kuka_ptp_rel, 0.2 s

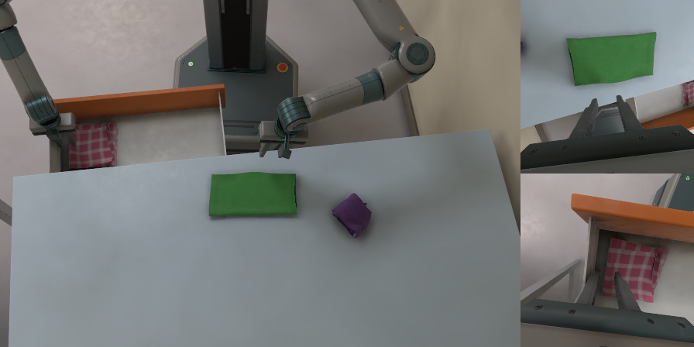R joints 69 67 -112 89 -100 48 19, 488 -537 693, 0 0 -100, -14 99 0, 34. L joints 75 38 -87 106 80 -78 -108, 580 133 896, 2 -18 -98, 8 -98 18, 44. Torso joints 747. Base. Camera 1205 67 2430, -34 2 -94, -3 100 3

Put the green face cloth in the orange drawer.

R: PTP_REL {A1 3.69, A2 3.29, A3 1.66, A4 4.50, A5 0.19, A6 5.21, A7 0.12}
